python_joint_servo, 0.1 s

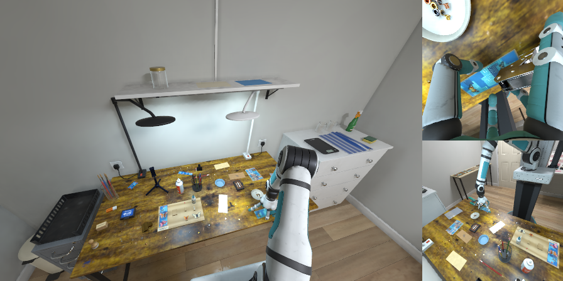R joints 33 52 103 -10 24 152, 472 -294 24, -4 -6 -100, -100 -7 5, 67, tips 0 -42 143, 112 -36 130, 24 33 143, -24 33 143, -109 -35 133. Torso joints 727. Base. Camera 30 168 943, 82 -15 -56, -18 -98 0
arm.servo_j([0.585, 0.914, 1.806, -0.178, 0.428, 2.651])
arm.gripper.move(0.067)
arm.move_thumb(0.000, -0.042, 0.143)
arm.move_index(0.112, -0.036, 0.130)
arm.move_middle(0.024, 0.033, 0.143)
arm.move_ring(-0.024, 0.033, 0.143)
arm.move_little(-0.109, -0.035, 0.133)
torso.move(0.727)
base.move(0.000, 0.000, 0.000)

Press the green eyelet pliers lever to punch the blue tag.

arm.servo_j([0.581, 0.862, 1.822, -0.166, 0.464, 2.640])
arm.gripper.move(0.066)
arm.move_thumb(0.000, -0.041, 0.143)
arm.move_index(0.114, -0.037, 0.128)
arm.move_middle(0.024, 0.033, 0.142)
arm.move_little(-0.111, -0.036, 0.131)
